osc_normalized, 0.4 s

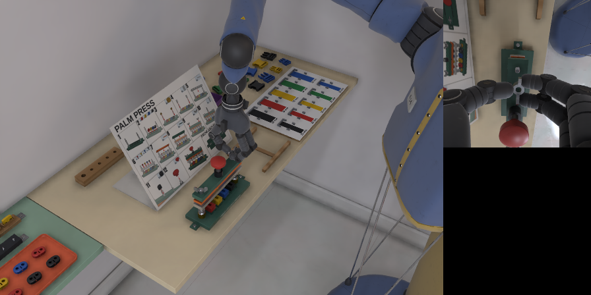R 614 -134 149, 0 0 -100, -84 54 0, 7, tips 0 -16 158, 15 13 160, -15 13 160. Camera 603 997 1156, 3 -76 -65, -100 -3 0

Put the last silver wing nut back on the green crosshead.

[-0.025, -0.063, -0.034, -0.027, 0.001, 0.001, 1.00, 0.000, 0.000, 0.000, 0.000, 0.000, 0.000, 0.000, 0.000, 0.000]
